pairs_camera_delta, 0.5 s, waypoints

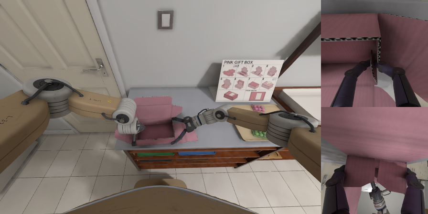R 61 139 644, -84 38 38, 10 80 -59, 126, tips 0 -72 146, 0 78 144. L -133 130 644, -4 25 97, -100 7 -5, 0, tips 0 4 144, 0 -9 147. Base. Head 0 49. Camera 606, 0 -66 -75

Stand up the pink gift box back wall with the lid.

R: position x=+11 y=-1 z=+3 rotation rx=+0.5 ry=+3.0 rz=+3.4 grip=-8 thumb thumb_x=+0 thumb_y=+16 thumb_z=+5 index index_x=+0 index_y=-28 index_z=+8 | L: position x=+12 y=-14 z=+13 rotation rx=+0.1 ry=+2.8 rz=+3.3 grip=+1 thumb thumb_x=+0 thumb_y=-14 thumb_z=-7 index index_x=+0 index_y=+23 index_z=-12 | base forward=+0 left=+0 turn_left=+0.0
